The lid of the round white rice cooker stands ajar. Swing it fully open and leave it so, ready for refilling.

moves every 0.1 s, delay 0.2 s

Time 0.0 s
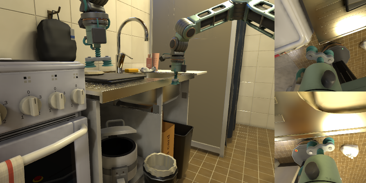C509 R548526460496600503545499589040e616438450 L474501370502599510593494536040e516422304

hold
R500501498500500501500
R500503494501500502500
R501508488502499504500
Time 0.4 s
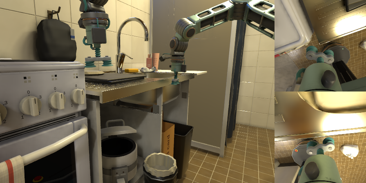C509 R548526460496600503545499589040e616438450 L474501370502599510593494536040e516422304

R501513483503498507500
R500518476503498510500
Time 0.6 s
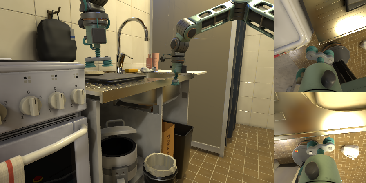C509 R548527458494600504545499589040e616438451 L474501370502599510593494536040e516422304

R498522470504498512500
R495527467505497514500
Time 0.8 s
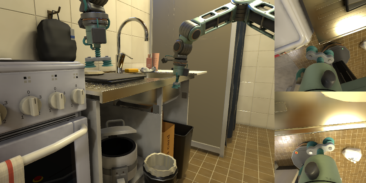C509 R548530454488599506543500590040e618439452 L474501370502599510593494536040e516422304

R492531465506497515500
R489532466506497516500
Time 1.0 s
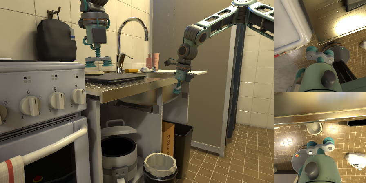C509 R548536447478597509542501591040e620441454 L475501370502599510593494536040e516422304

R484532468506497517500
R479532471506496517500
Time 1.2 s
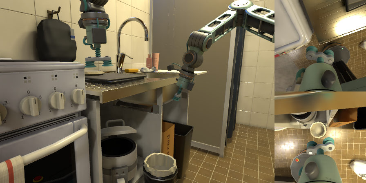C509 R546543439467594513539501592040e618444455 L475501370502599510593494536040e516422304

R474533475506496517500
R469533479506497517500
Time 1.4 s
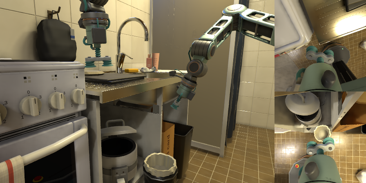C509 R542550432455588516537502593040e612449456 L475501370502599510593494536040e516422304

R465533482507497517500
R464530487507497516500
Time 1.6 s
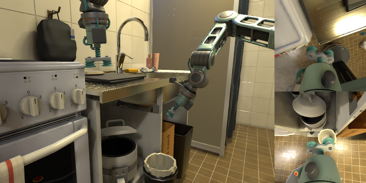C509 R536557427444581518534502594040e604456456 L474501370502599510593494536040e516422304

R465527490506497515500
R469523493505497512500
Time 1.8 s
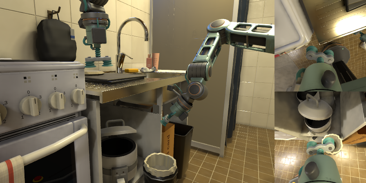C509 R528565423434572521531501595040e596465455 L474501370502599510593494536040e516422304

R473519496504498510500
R480513497503498507500
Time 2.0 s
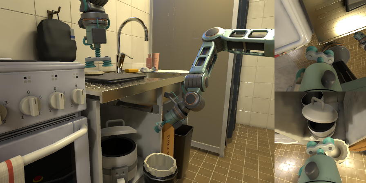C509 R522569421428566522530501595040e591474454 L474501370502599510593494536040e516422304

R486509498502498505500
R492505500
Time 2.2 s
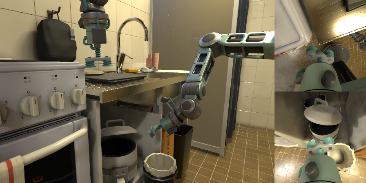C509 R515574419422559523528501596040e587481452 L474501370502599510593494536040e516422304

hold
hold
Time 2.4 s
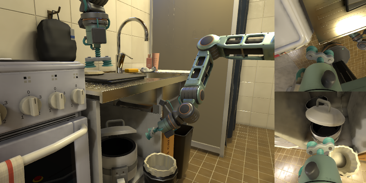C509 R513575419420556522527500596040e585483450 L474501370502599510593494536040e516422304

hold
R497502501
R493505502
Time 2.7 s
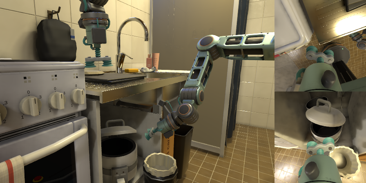C509 R512576419420556522527500596040e585484450 L474501370502599510593494536040e516422304

R487510503
R482514504
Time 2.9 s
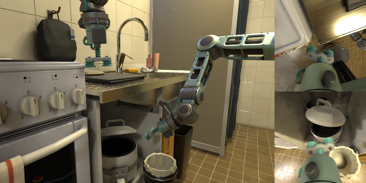C509 R512576419420556522527500596040e584484450 L474501370502599510593494536040e516422304

R476517505
R473519507501500500500
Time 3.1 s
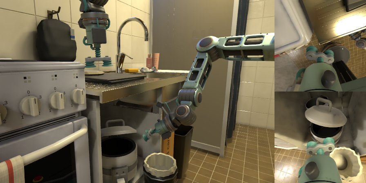C509 R509578420420556522527500596040e583486449 L474501370502599510593494536040e516422304

R472518507
R472514507
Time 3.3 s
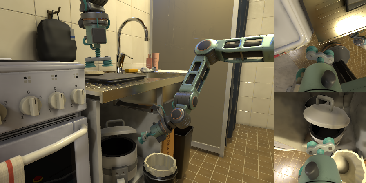C509 R504582421420556522527500596040e581489447 L474501370502599510593494536040e516422304

R474509508500501501500
R477505508
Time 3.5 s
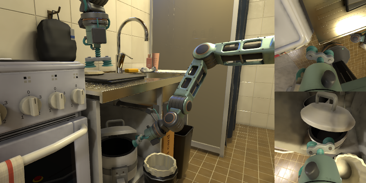C509 R498586423420556522527499596040e578494444 L474501370502599510593494536040e516422304

R481499509501501502500
R485492509501501503500
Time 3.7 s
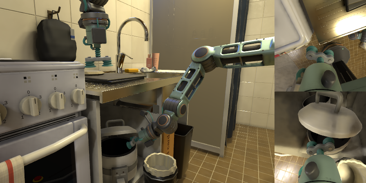C509 R492588424420555523527500596040e576497442 L474501370502599510593494536040e516422304

R490485511502503505500
R493481515503505508500
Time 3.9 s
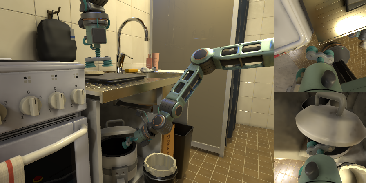C509 R487588426419554524528499596040e575499440 L474501370502599510593494536040e516422304

R494480520504506511500
R494480523505507512500e500496500
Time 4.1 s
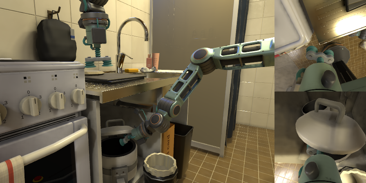C509 R485585428418551526530499596040e575498440 L474501370502599510593494536040e516422304

R493481525505507513500
R492484526506507513500
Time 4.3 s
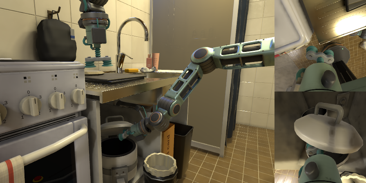C509 R483581432416544531534499594040e576498441 L474501370502599510593494536040e516422304

R492487529506508513500
R492489529506507512500
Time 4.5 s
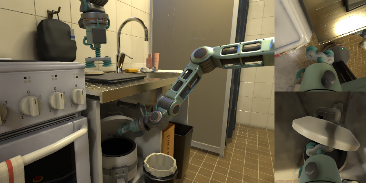C509 R482577436414537535538499593040e575497440 L475501370502599510593494536040e516422304

R492491529506506511500
R493493527505506510500
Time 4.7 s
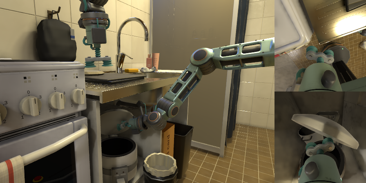C509 R480573444413524543544500590040e575499440 L474501370502599510593494536040e516422304

R494495524504505508500
R495497520504503505500
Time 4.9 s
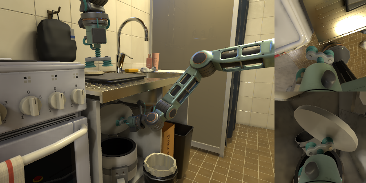C509 R478571450414515548549499587040e574502438 L474501370502599510593494536040e516422304

R496498515503502503500
R497499510501502502500
